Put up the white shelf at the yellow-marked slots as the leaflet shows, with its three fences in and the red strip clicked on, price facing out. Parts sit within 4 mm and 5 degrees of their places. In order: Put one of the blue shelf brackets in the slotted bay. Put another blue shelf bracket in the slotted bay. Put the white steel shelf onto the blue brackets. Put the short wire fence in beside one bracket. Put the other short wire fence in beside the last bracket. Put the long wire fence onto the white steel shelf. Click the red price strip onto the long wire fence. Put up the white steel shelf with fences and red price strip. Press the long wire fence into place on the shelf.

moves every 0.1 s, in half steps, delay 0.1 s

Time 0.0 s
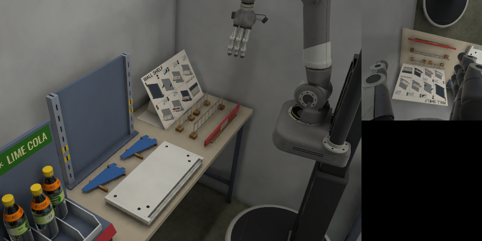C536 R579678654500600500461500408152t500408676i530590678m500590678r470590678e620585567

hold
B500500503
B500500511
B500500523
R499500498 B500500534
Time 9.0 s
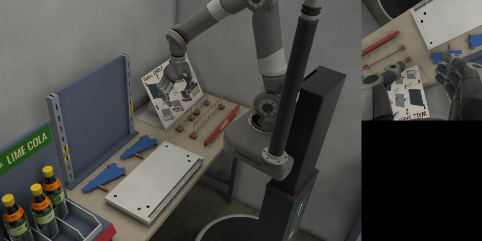C536 R500715588500600500411500454074t500450676i530548678m500547678r470547678e568586546

R422538431499520502500
R420538433500522503500
R422538434500524503500e436526482
R422540434500526503500
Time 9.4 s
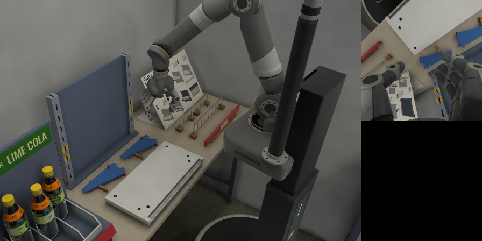C536 R483723573500600500405500469079t500448676i530550678m500550678r470550678e554591546

R422540434500526503500
R424538435499528502500
R424538435498530503500
R423540432499530504500
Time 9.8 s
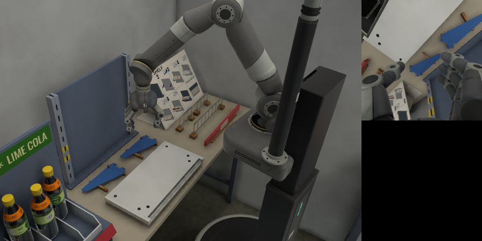C536 R466732558499600500401500489079t500448676i530550678m500550678r470550678e539598541

R423540432500532503500
R422538434500532503500
R421540436500532503500
R422542437500534503500
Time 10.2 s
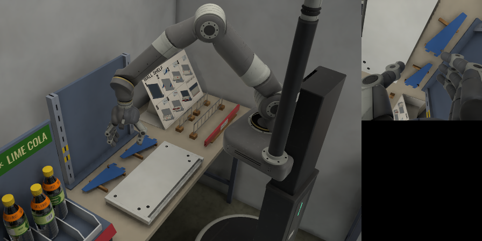C536 R449741543499600501401499514079t500448676i530550678m500550678r470550678e525609533

R428550443499536502500
R431558456500536503500
R438566469499536504500e452574464
R446570479499536504500
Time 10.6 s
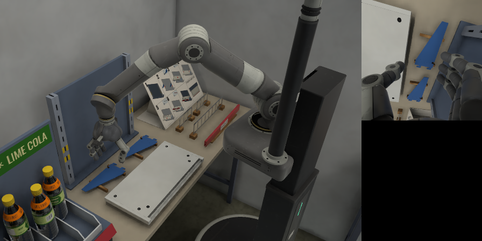C536 R433752530499600501408499540079t500448676i530550678m500550678r470550678e513624524

R458568493500534503500
R468562506500528503500
R478550509499522504500
R487534510499514504500
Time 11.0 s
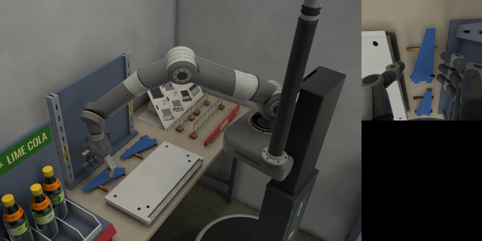C536 R423767527499600502421498562079t500448676i530550678m500550678r470550678e504640519

R494516508499506502500
hold
hold
hold
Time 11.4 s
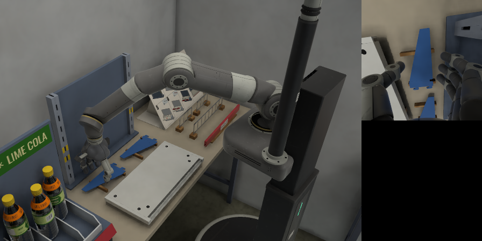C536 R421772529498600501426498567079t500448676i530550678m500550678r470550678e502644519

hold
hold
R508514513
R514528525
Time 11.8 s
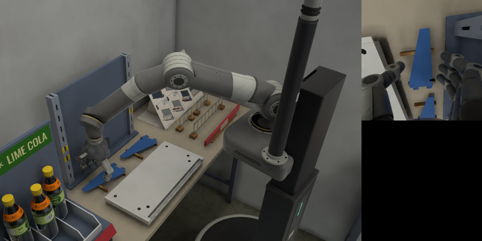C536 R421772529498600501426498567079t500448676i530550678m500550678r470550678e502644519

R514536525
R510534517
R507532508
R503528502
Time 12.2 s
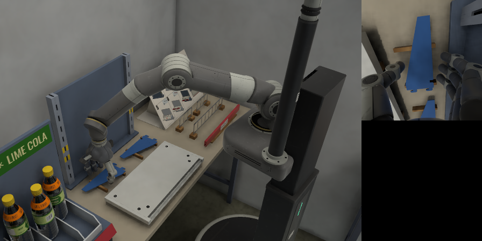C536 R424780533498600501426498567079t500448676i530550678m500550678r470550678e501647522

R500516500
hold
hold
Rt500504500i500496500m500496500r500496500
Rt500512500i500488500m500488500r500488500
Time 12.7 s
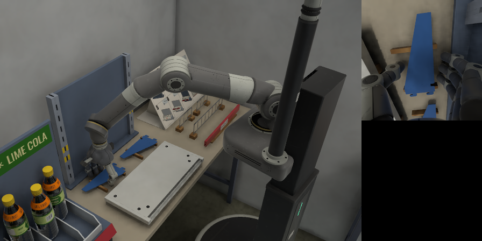C536 R424783534498600501426498567079t500448676i530550678m500550678r470550678e500649522

Ri500488500m500488500r500488500
Rt500512500i500488500m500488500r500488500
Rt500503500i500488500m500488500r500501500
Rt500508498i500498499m500498499r500495499
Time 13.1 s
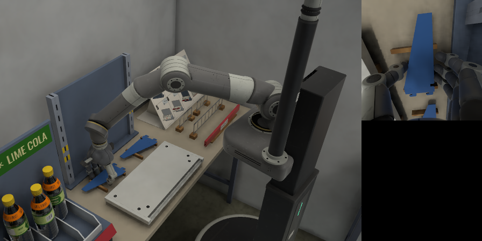C536 R424783533498600501426498567058t500457676i530538678m500538678r470542679e500649522

Rt500518496i500496499m500494499r500489498
Rt500527493i500494498m500490497r500484497
Rt500525493i500492498
Rt500526493i500489498m500485497r500481497
hold
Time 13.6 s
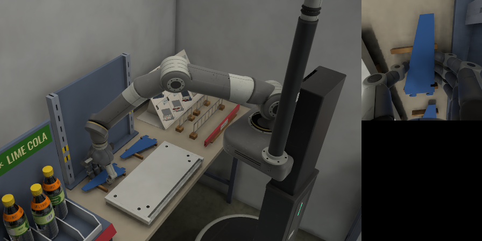C536 R424783533498600501426497567055t500460675i530534678m500538678r470542678e500649522

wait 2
R500476500503502500500
R500452500
R502432494502498507500
R504426491505494516500
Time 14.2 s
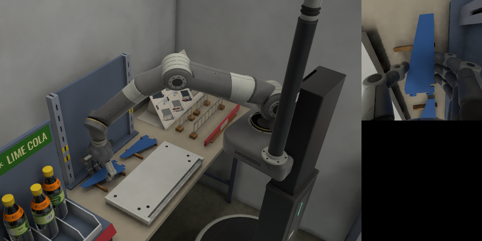C536 R424776533497600503426496567055t500460675i530534678m500538678r470542678e501646521

R503438482508490523500
R504456478510486527500
R505468476513484530500
R505468476513482530500
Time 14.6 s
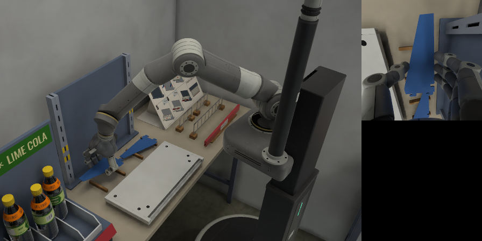C536 R424765530478597507423478560055t500460675i530534678m500538678r470542678e509630517

R505470476510480530500
R504472481508478529500
R505474484507476528500
R504476485504474525500
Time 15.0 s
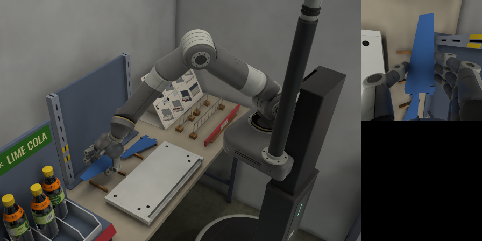C536 R425758525455589509422456545055t500460675i530534678m500538678r470542678e517621512

R504478488501472526500
R503480490499472524500
R503482490496472525500
R503482490495470524500
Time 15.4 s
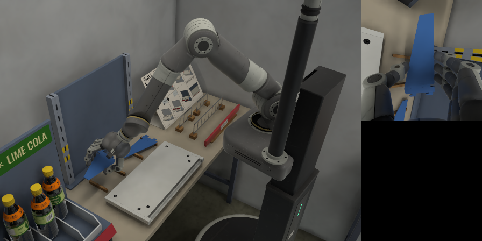C536 R425754522438579498424441528055t500460675i530534678m500538678r470542678e520615522

R503484492493470522500
R500484493490472523500
R502486491489472524500
R500486493489470524500
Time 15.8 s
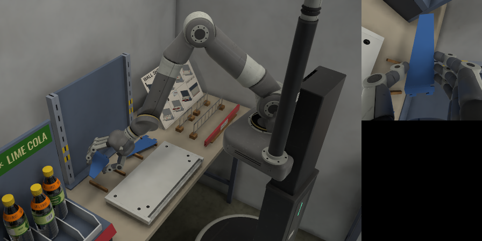C536 R425750519427566480431429516055t500460675i530534678m500538678r470542678e519615540

R501488496490470523500
R501488496489472524500
R499490494488472523500
R496492495488470523500
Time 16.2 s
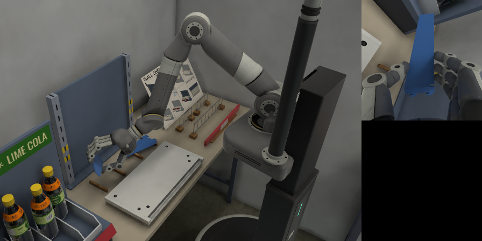C536 R426747517423550460443418507055t500460675i530534678m500538678r470542678e517621556

R492492497489472524500
R492494497488472526500e484554551
R491494496486472525500
R490496497488472523500
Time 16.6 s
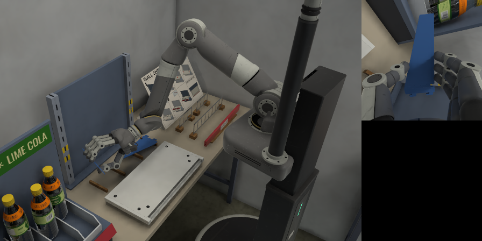C536 R424744515427532440457410504055t500460675i530534678m500538678r470542678e515631569

R487498498488474526500
R485498496488474526500
R485498494488474526500
R484498495489476524500
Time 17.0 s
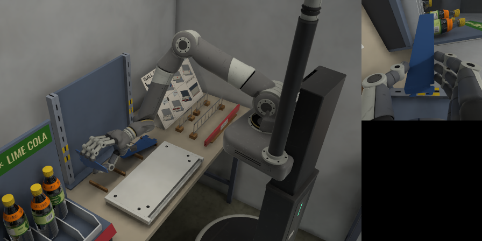C536 R421743513436513424474404505055t500460675i530534678m500538678r470542678e511645577

R484498498490480523500
R482498501491484518500
R478498509494490511500
R478498513
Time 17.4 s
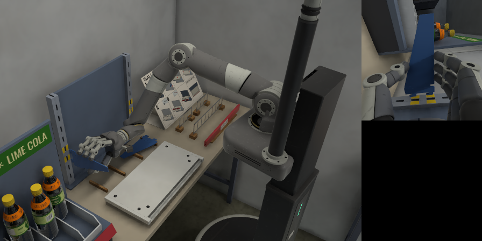C536 R418743513447499415488401509055t500460675i530534678m500538678r470542678e508660580

R486498509499500502500
hold
hold
hold
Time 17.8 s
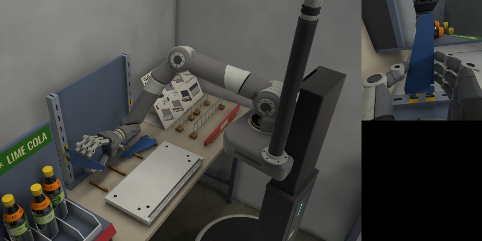C536 R415743514448497415489401510055t500460675i530534678m500538678r470542678e507663581

R491498506
R484498511
R482500511502500501500
R484500511
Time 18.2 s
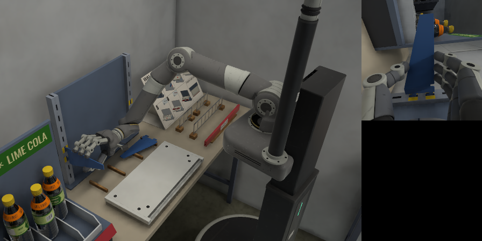C536 R413743516448497415489401510055t500460675i530534678m500538678r470542678e507664580

R490506507
R498512503
R500514500
R500512500
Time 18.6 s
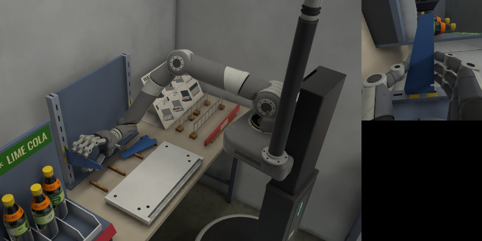C536 R411745517448498415489401509055t500460675i530534678m500538678r470542678e506667580

R500506500
R499502502
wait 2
R500500500
hold
R500500500500500500500
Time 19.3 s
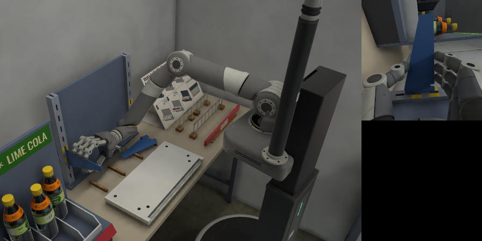C536 R411746516448498415490401509055t500460675i530534678m500538678r470542678e506668580

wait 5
Rt500518496i500493498m500490498r500486497
Rt500505499i500498499m500497499r500496499
Rt500499500i500501500m500501500r500501500
Rt500498500i500502500m500502500r500502500
Rt500497500i500504500m500503500r500503500
Rt500497500i500505500m500504500r500504500
Rt500497500i500504500
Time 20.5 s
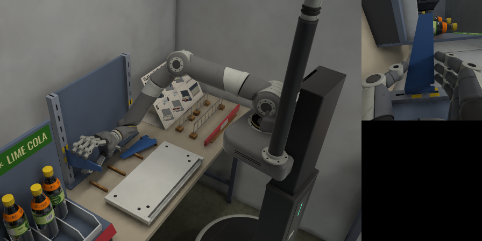C536 R411746516448498415490401509061t500456676i530537678m500541678r470545678e506668580

Rr500501500
Ri500505500m500502500r500498500
Rr500497500
hold
hold
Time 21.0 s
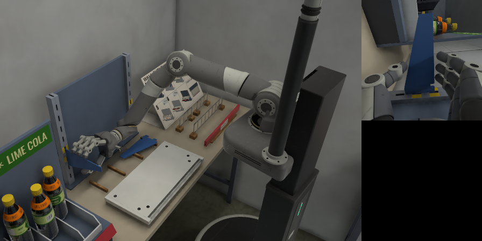C536 R411746516448498415490401509066t500454676i530542678m500544678r470546678e506668580

R513500520t500495500i500506501m500505500r500504500
R524502541503502500500t500493500i500507500m500507500r500506499
R533504550506510492500i500506500m500506500
R535508546509518484500r500503500
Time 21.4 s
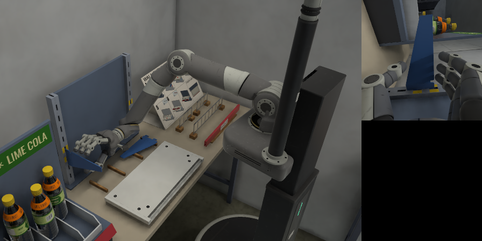C536 R414746521447498415489401508073t500451676i530547678m500547678r470547678e508667583

R534510541512524481500
R533512540514528481500
R534512538514528481500
R534512538513528480500
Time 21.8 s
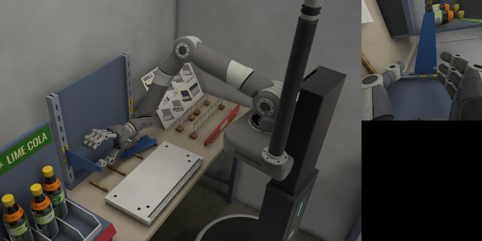C536 R421749531434513426478403503079t500448676i530550678m500550678r470551678e513652585

R531512538513530480500
R530512537512530481500
R531512536510530480500e514448478
R531512536507530478500e513448472
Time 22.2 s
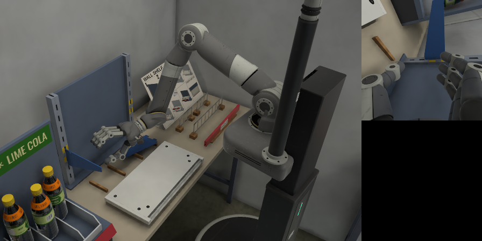C536 R428752540422530445464407501079t500447676i530550678m500550678r470550678e518640584

R529510532505530476500
R528510533504530475500
R526510532502528474500
R524510531502528474500
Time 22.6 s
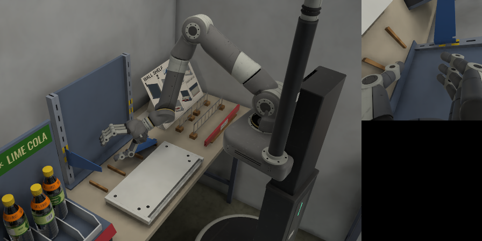C536 R434755548418546465449414507079t500447676i530550678m500550678r470550678e521629578

R522508531500528473500
R520508527499526472500
R520508527497524470500
R520508527497524470500
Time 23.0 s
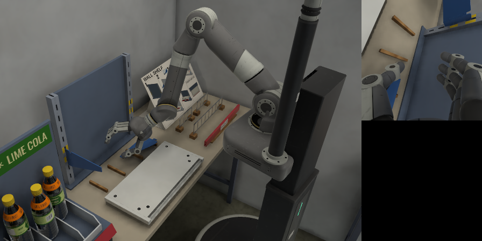C536 R439757555424562481435426520079t500447676i530550678m500550678r470550678e524621572

R518508529497522470500
R517506528497522468500
R518506526497522468500
R518506526497520468500
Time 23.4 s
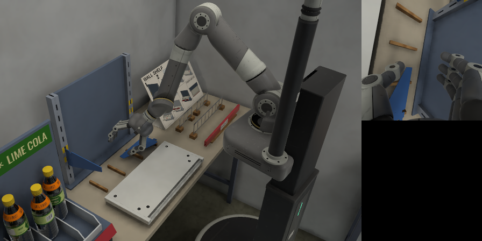C536 R444760562437577491425443534080t500447676i530550678m500550678r470550678e527615568

R518508526497520468500
R514508528497520468500
R514512528498518466500
R514516531498518466500
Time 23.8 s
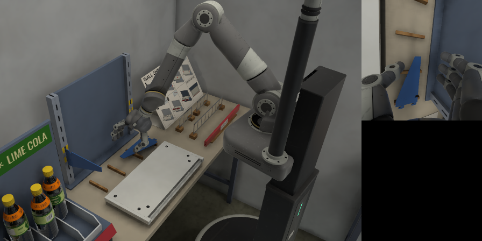C536 R448762568457590497420463547080t500447676i530550678m500550678r470550678e528614569

R515520534497520468500
R514524538497518468500
R513528540498516469500
R511530538502516471500
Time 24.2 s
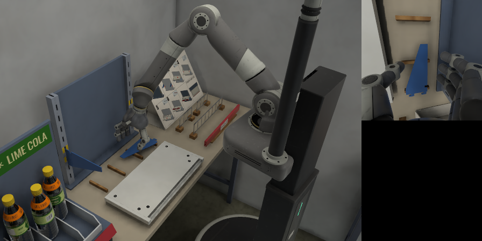C536 R452766575480598499421485559080t500447676i530550678m500550678r470550678e525620573

R508526529503512480500
R506518519502508487500
R504508511
hold
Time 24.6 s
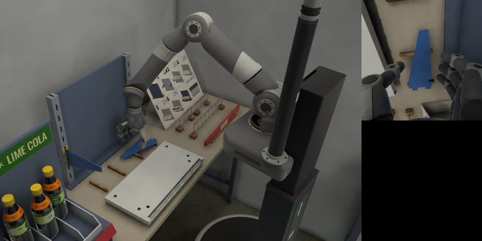C536 R454772582497600501426497567080t500447676i530550678m500550678r470550678e520627574

R500500500501500498500
hold
R500500500500500500500
R503502502
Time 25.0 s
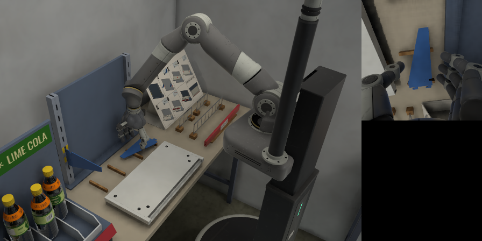C536 R454772582498600502426498567080t500447676i530550678m500550678r470550678e519627573

R509514512
R514528521
R514534521
R511534516
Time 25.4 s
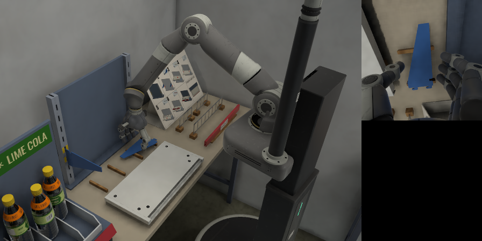C536 R456775584498600501426497567080t500447676i530550678m500550678r470550678e519629575

R504532508
R500526503
R501516498
hold
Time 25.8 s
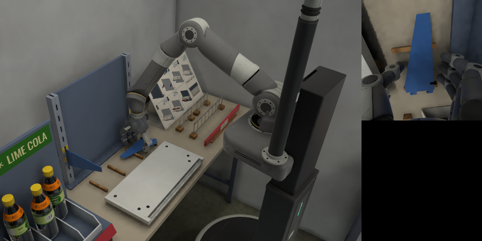C536 R457782587498600501426498567080t500447676i530550678m500550678r470550678e517634577

hold
Rt500504500i500496500m500496500r500496500
Rt500512500i500488500m500488500r500488500
Rt500512500m500488500r500488500
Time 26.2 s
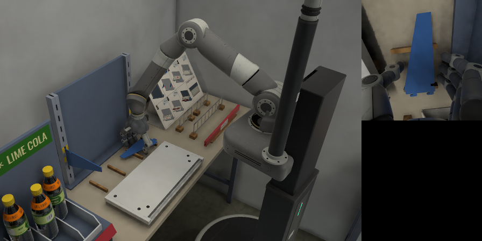C536 R457783586498600501426497567079t500448676i530550678m500550678r470550678e517634577

Rt500512500i500488500m500488500r500488500
Rt500503500i500488500m500488500r500501500
Rt500504499i500499500m500499500r500497499
Rt500514497i500498499m500496499r500491498
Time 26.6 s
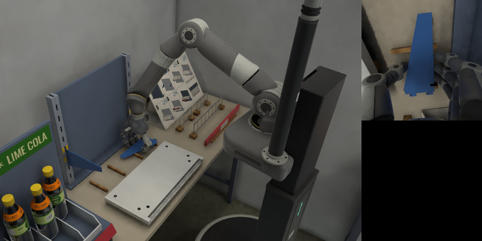C536 R457783586498600501426497567058t500456676i530536678m500538678r470542679e517634577

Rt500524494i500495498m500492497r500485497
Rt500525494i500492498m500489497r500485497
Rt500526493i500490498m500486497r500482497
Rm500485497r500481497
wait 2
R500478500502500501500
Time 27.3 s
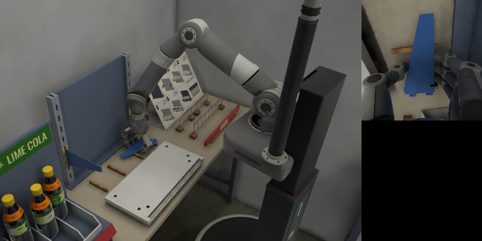C536 R457783586498600502426497567055t500459675i530534677m500538678r470542678e517634577

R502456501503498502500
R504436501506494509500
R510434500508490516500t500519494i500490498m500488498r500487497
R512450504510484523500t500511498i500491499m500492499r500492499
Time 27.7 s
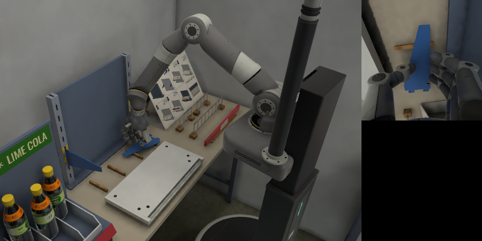C536 R458775587494600504425493565023t500479670i530526676m500526675r470526676e520627574

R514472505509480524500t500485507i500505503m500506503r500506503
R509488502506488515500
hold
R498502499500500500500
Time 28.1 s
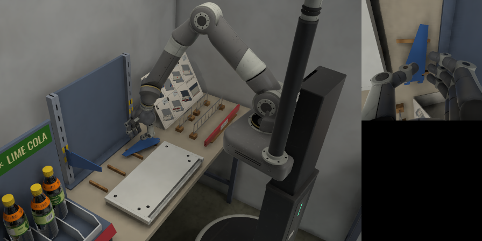C536 R460767587478597509420477555026t500476674i530526677m500526677r470526677e527617570

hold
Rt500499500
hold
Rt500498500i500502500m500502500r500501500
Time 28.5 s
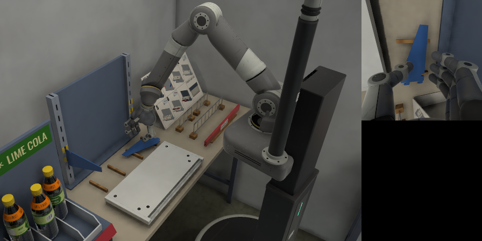C536 R460767587478597509420477555037t500468676i530529678m500529678r470530678e527617570

Rt500490500i500510500m500510500r500510500
Rt500482500i500518500m500518500r500518500
Rt500481500i500519500m500519500r500519500
hold
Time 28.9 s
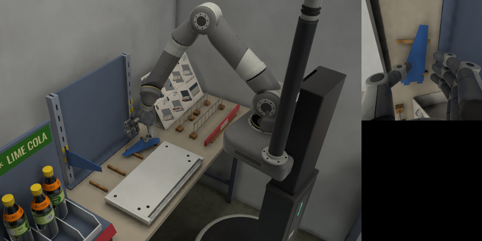C536 R460767587478597509420477555052t500461676i530537678m500537678r470537678e527617570

hold
hold
hold
hold
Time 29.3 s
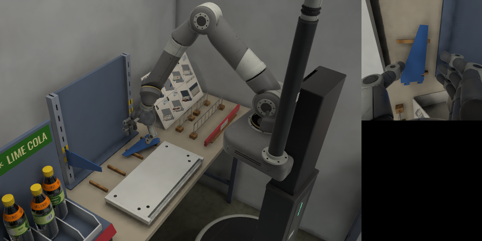C536 R460767587478597509420477555079t500448676i530550678m500550678r470550678e527617570

hold
R498504499498504496500
R497508498496508492500
R494512495494512488500
R492514494492516484500
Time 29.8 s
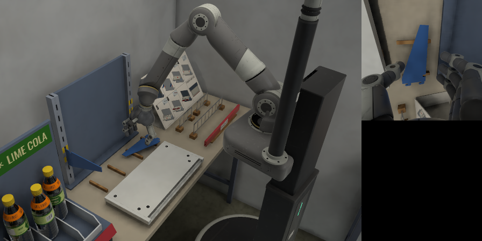C536 R459768587483598508422482559079t500448676i530550678m500550678r470550678e526618571

R490514493490516483500
R492514494492514484500
R494512495494512488500
R496508495496508492500
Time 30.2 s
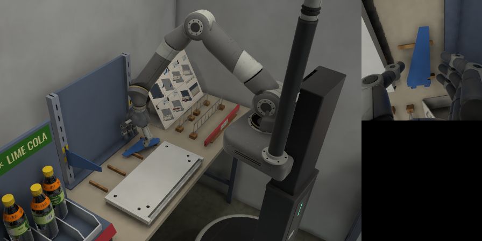C536 R458772585496600503428495569079t500448676i530550678m500550678r470550678e522624573

hold
hold
hold
R506516509
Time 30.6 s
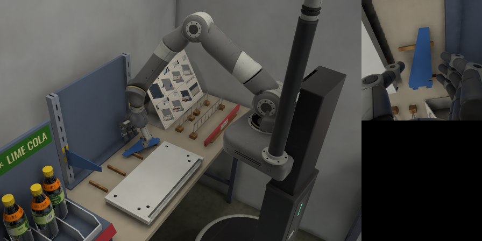C536 R457772585498600502429497571079t500448676i530550678m500550678r470550678e520626574

R510530517
R510536517
R506534512
R504530505
